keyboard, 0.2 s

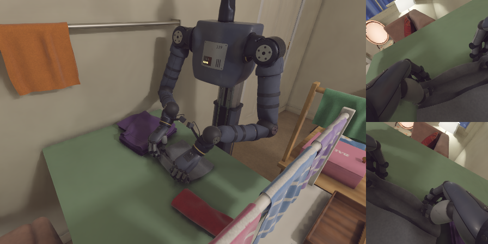R -89 606 684, 12 97 -21, -76 -4 -64, 4, tips 16 42 122, 21 60 125, 4 62 124, -13 58 122, -28 60 110. L -3 606 572, -19 97 15, 77 5 64, 8, tips 16 -39 123, 21 -62 125, 4 -62 125, -13 -59 122, -28 -60 110. Base. Camera 1441, 1 53 85, 100 -3 0

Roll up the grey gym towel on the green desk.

R> d1 r7 w1 x4 index -1 -1 0 L> d1 r8 w1 i1 x8 thumb 0 -1 0 index -1 1 0 ring 0 1 0
